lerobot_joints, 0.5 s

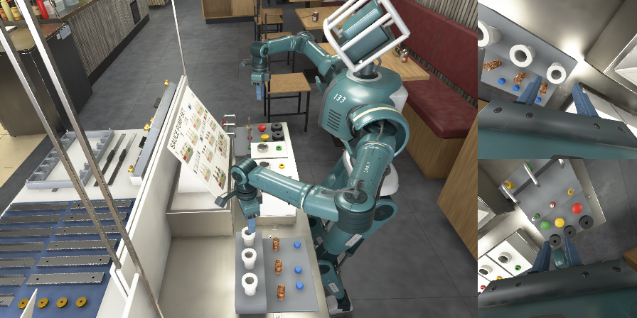R joints 118 74 -103 120 104 -98 67, 363 -319 262, 0 0 -100, -34 -94 0, 27. L joints 91 66 -94 106 -91 86 -124, 435 327 151, -1 0 -100, 28 -96 0, 60. Torso joints 424. Base. Camera 418 992 913, 4 -79 -61, -100 0 -6
{"right_j1.pos": 117.7, "right_j2.pos": 73.8, "right_j3.pos": -103.0, "right_j4.pos": 120.2, "right_j5.pos": 103.7, "right_j6.pos": -98.0, "right_j7.pos": 66.5, "right_grip.pos": 25, "left_j1.pos": 90.6, "left_j2.pos": 66.0, "left_j3.pos": -94.4, "left_j4.pos": 105.9, "left_j5.pos": -90.6, "left_j6.pos": 86.5, "left_j7.pos": -123.7, "left_grip.pos": 55, "t1.pos": 423.9, "forward.pos": 0.0, "left.pos": 0.0, "turn_left.pos": 0.0}

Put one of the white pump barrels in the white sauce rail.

{"right_j1.pos": 117.7, "right_j2.pos": 73.7, "right_j3.pos": -103.0, "right_j4.pos": 120.2, "right_j5.pos": 103.7, "right_j6.pos": -98.0, "right_j7.pos": 66.6, "right_grip.pos": 25, "left_j1.pos": 88.7, "left_j2.pos": 66.2, "left_j3.pos": -95.1, "left_j4.pos": 105.1, "left_j5.pos": -92.4, "left_j6.pos": 84.2, "left_j7.pos": -124.0, "left_grip.pos": 55, "t1.pos": 423.9, "forward.pos": 0.0, "left.pos": 0.0, "turn_left.pos": 0.0}
